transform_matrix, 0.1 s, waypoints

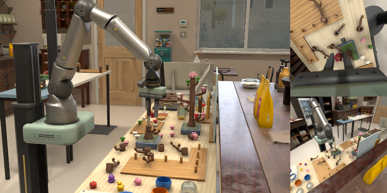R 486 -40 170, 0 1 -100, -95 30 0, 25. Camera 740 -1423 526, -20 96 -19, 98 20 0
matrix: -0.304 -0.953 0.001 0.486 -0.953 0.304 0.005 -0.040 -0.005 0.001 -1.000 0.170; gripper: 0.025

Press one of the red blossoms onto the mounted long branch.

matrix: -0.309 -0.951 0.000 0.483 -0.951 0.309 -0.004 -0.043 0.003 -0.002 -1.000 0.146; gripper: 0.000
